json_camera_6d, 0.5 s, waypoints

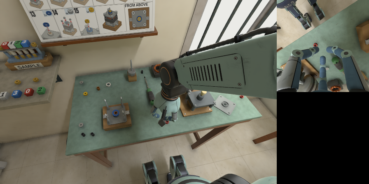R 103 95 540, 0 59 81, -65 -61 45, 25, tips 0 -21 147, 17 10 147, -18 10 147. Base. Camera 571, 0 -59 -81
{"arm": {"position": [0.103, 0.095, 0.540], "rotation": [-0.758, 0.526, -0.385, -0.652, -0.613, 0.446], "gripper": 0.025, "thumb": [0.000, -0.021, 0.147], "index": [0.017, 0.010, 0.147], "middle": [-0.018, 0.010, 0.147]}, "base": [0.000, 0.000, 0.000]}

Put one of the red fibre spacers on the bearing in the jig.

{"arm": {"position": [0.134, 0.118, 0.566], "rotation": [-0.756, 0.530, -0.385, -0.655, -0.610, 0.446], "gripper": 0.025, "thumb": [0.000, -0.021, 0.147], "index": [0.018, 0.010, 0.147], "middle": [-0.018, 0.010, 0.147]}, "base": [0.000, 0.000, 0.000]}
